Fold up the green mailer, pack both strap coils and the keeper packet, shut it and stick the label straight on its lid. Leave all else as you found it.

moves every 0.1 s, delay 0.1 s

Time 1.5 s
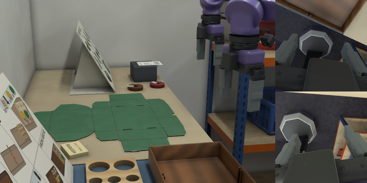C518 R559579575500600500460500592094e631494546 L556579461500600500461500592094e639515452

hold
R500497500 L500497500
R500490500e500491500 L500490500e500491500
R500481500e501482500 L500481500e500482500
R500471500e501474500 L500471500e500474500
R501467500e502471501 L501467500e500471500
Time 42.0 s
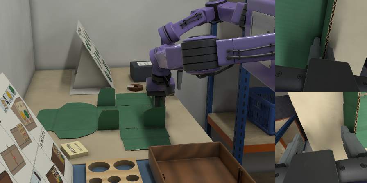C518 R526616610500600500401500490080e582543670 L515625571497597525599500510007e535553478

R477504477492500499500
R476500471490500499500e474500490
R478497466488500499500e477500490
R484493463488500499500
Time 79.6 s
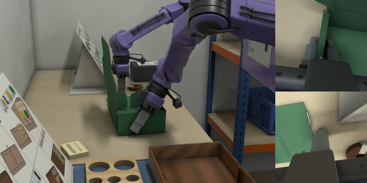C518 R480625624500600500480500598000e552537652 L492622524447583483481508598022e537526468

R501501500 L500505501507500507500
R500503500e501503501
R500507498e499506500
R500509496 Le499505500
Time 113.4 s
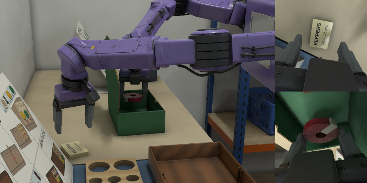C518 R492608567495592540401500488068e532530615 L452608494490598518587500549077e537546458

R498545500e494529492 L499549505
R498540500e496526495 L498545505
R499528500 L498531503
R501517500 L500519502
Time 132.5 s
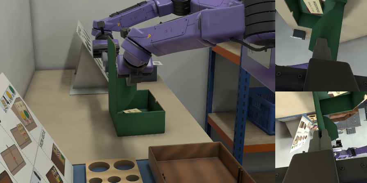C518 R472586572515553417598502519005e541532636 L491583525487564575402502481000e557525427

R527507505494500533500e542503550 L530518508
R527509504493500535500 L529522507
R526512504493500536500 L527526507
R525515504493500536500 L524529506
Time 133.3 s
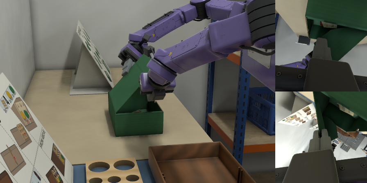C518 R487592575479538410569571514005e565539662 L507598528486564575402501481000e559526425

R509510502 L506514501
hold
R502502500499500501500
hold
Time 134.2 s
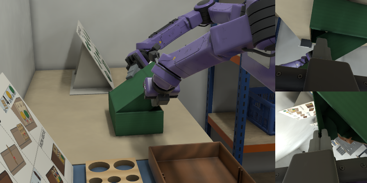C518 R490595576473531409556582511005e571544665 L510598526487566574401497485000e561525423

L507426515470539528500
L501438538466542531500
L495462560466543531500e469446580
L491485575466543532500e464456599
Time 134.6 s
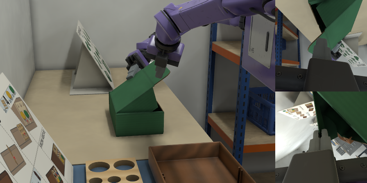C518 R490595575473531409556582512005e570544665 L513576527491581557407472525000e564509429

L488503584466543531500e465470610
R499501501 L487511588467543532500e473482617
L487514590467544532500e482494618
L489515586469542531500e492504611
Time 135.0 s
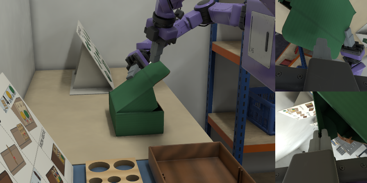C518 R490595575473531409556582511005e570544665 L509573550482594530442465573000e553498461

L496518565477531523500
L504521540
L510525518
L512529506
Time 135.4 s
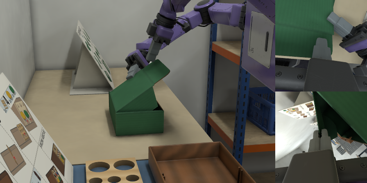C518 R490595576474530408556582511005e570545665 L507578573465593513482479596000e551499490

L516536503
L518544504e498508515
L512547503e495513514
L502544499e491517510
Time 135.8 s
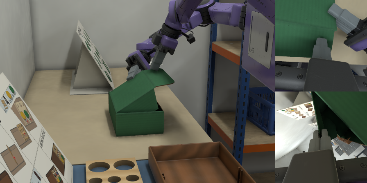C518 R491596576474532409555583513005e570545665 L511587574462592513484480597000e552500495

L486535493e488518503
R499496499498501499500 L477528490e486519499
R501499500497500504500 L480524490e488517498
R505505501496500510500 L487520493
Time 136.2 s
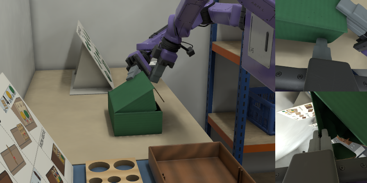C518 R490596576473532409555583512005e570545665 L509598574463592514484479597000e549504497

R508511501497499515500 L497513497
R509513501497499517500 L505504499
R508511501 L510490501
R506507500499499507500 L512476499
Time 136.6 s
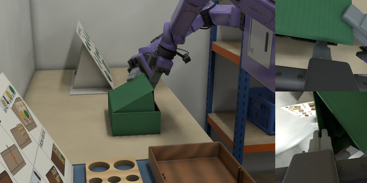C518 R491598576469525408544589509005e572548666 L508603573464592514484480597000e548507497

R504504500499499503500 L508461491e509478480
L500455480e507478469
L477470470500500500500e497492464
L456492465e487508467
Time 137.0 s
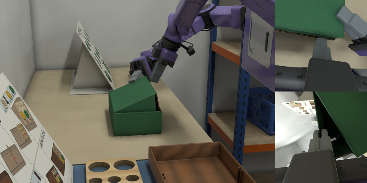C518 R492599576468522408538592508005e573549666 L510594571463592514484479597000e550501493

L458508472e485515478
L473514483
hold
L498505498
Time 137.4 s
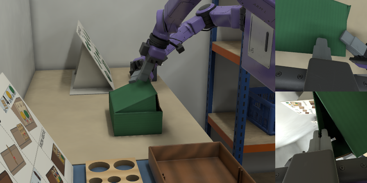C518 R492600576468521408538592508005e573549666 L499593562464592514484479597000e547504485

L500502500
hold
hold
R500501500
hold
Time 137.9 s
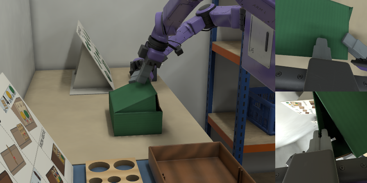C518 R492600576468521408538592508005e573549666 L499594562463592514484479597000e546504485

hold
L500501501
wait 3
Re496494499
Re493489498
Re490483497
R500501499e488479495 Le500500500
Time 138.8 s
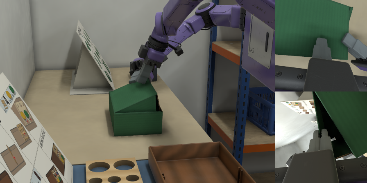C518 R492600576468521408538592508004e572548666 L499594562463592513484480597000e547504485

Re486475492
Re484474491
Re483470489
Re481468486
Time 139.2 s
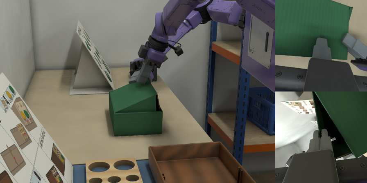C518 R492600576468521408538592508004e569541664 L499594562463592513484479597000e547504485

Re477466481
R500501500e476463477
Re474464473
Re473463468
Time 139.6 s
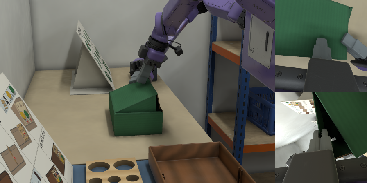C518 R492600576468521408538592508004e562532660 L499594562463592514484479597000e546504485

Re475468468
hold
hold
hold
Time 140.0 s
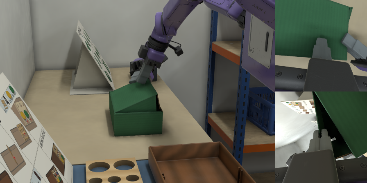C518 R492600576468521408538592508004e555522651 L499594562463592514484479597000e546504485

hold
hold
R499501500500500499516
hold
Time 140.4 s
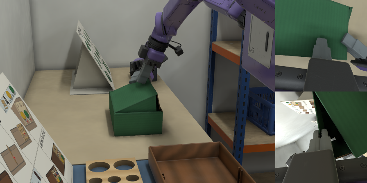C518 R492600576468521408538592508006e554521650 L499594562463592514484479597000e546504485

R500500500
R505496512
R511492529
R516488545e526488516
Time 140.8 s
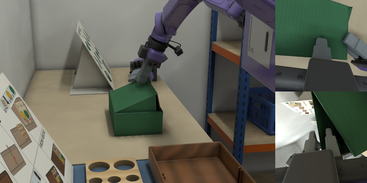C518 R493600578468522408538592508021e555521650 L499594562463592514484479597000e547504485

R519487554500500500500e529485516 L500501500
R524490560513498502500e530465503 L502507502
R529494566532496503500 L504516505
R531497570549495500500 L506524506
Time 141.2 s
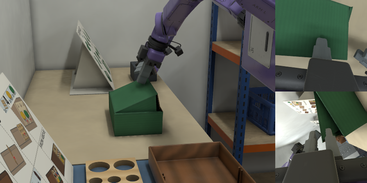C518 R499596594468526409538592513020e563516654 L499595562463592513484479597000e546504485

R530497573558496494506 L506528505
R527496574561497486500e504422401 L505526502e496510510
R524495573561497480500e488442384 L503522501
R521495571560495474500e472469377 L502518500
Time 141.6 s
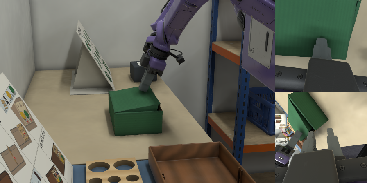C518 R508596616476574437541566563026e570491637 L501602564463592513484480597000e546507489

R520495569558491471500e461497382 L501515500
R519495570555484470500 L500510500
R519494572553477470500
R519494575549467476500e470530439 L500492500
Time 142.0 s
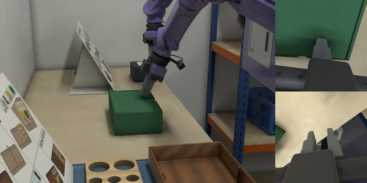C518 R515595637505599491543506590026e560484602 L501607564463592514484479597000e545509491

R518494578544459483500e482523457 L501477500500500500540
R517495577538452495500e498507476 L513473495497501493540
R518495574533447505500e510493495 L530479489493503484540
R517496567529446515500 L543494484490504475536
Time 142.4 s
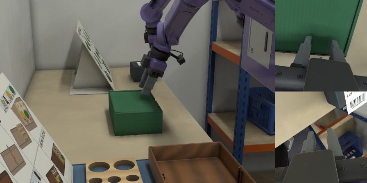C518 R520593661513591540502459591026e553492587 L502602563466593513484481597054e545507489

R516497559525448521500 L548506483488505471500
R514499551523452525500 L541518485489505473500
R513501545522456528500 L528530491492504481500e487526503
R514504541521460530500 L514540495495502488500
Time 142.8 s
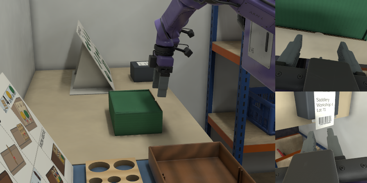C518 R525592681468575558470434569026e560485599 L516603558493600503485496599076e543510485

R518510534522463532500e520528616 L504541497
R522515529523467533500e520550619 L498538497
R525524519526470533500e526572619 L491530497
R522535505532473532500e531596611 L479521497
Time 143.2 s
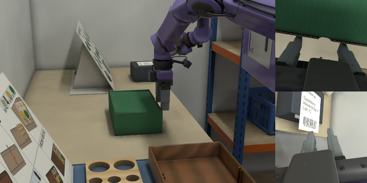C518 R529595692426544551473412538026e566489632 L517615557500600500486500599076e540518487

R519542492535478531500e534609594 L467512495500501500500
R515534489528487524500e528590563 L460505494
R511520493e521556534 L457502493
Re510524513 L457501492
